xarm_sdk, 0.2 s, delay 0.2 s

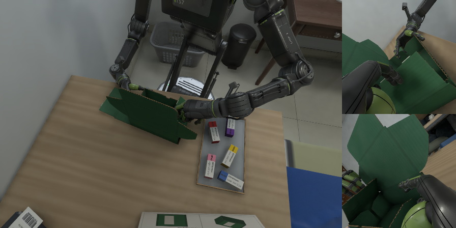R 431 -32 73, -13 98 -12, 96 15 23, 96, tips 15 -10 123, 24 106 124, 6 106 125, -10 40 66, -21 39 60. L 454 184 134, 17 -17 -97, -11 98 -19, 61, tips 15 -8 125, 23 -81 125, 6 -87 125, -9 -40 66, -21 -39 59. Base. Camera 778 271 798, -41 -20 -89, -48 88 2
right.set_servo_cartesian([431.0, -32.3, 72.7, 117.3, -75.0, 160.7])
right.set_gripper_position(850)
right.move_thumb(15.4, -10.2, 122.8)
right.move_index(24.0, 105.8, 124.3)
right.move_middle(6.4, 106.1, 125.3)
right.move_ring(-9.9, 40.3, 66.1)
right.move_little(-21.1, 39.2, 59.7)
left.set_servo_cartesian([453.8, 184.0, 134.3, -169.1, 8.7, -172.0])
left.set_gripper_position(536)
left.move_thumb(14.8, -8.3, 124.7)
left.move_index(23.4, -81.2, 125.1)
left.move_middle(6.3, -86.5, 125.4)
left.move_ring(-9.4, -40.1, 66.0)
left.move_little(-21.0, -39.3, 59.2)
base.move(0.0, 0.0, 0.0)

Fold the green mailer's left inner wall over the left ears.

right.set_servo_cartesian([430.3, -32.2, 61.8, 120.9, -78.3, 157.6])
right.set_gripper_position(762)
right.move_thumb(16.1, -7.7, 123.4)
right.move_index(23.3, 105.2, 124.6)
right.move_middle(-2.8, 100.5, 126.7)
right.move_ring(-9.0, 41.2, 66.3)
right.move_little(-21.5, 39.2, 59.7)
left.set_servo_cartesian([454.3, 181.6, 131.1, -169.1, 8.8, -172.0])
left.set_gripper_position(563)
left.move_thumb(14.8, -8.5, 124.7)
left.move_index(24.3, -88.5, 126.0)
left.move_middle(6.3, -86.1, 125.5)
left.move_little(-20.7, -39.3, 59.3)
